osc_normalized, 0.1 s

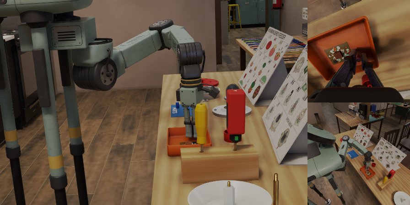R 537 -79 835, 2 0 -100, 33 94 0, 12. Base. Camera 490 -1420 1291, -5 96 -26, 100 4 -6

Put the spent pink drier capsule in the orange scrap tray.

[0.000, 0.000, 0.000, 0.000, 0.000, 0.000, 0.54, 0.000, 0.000, 0.000]
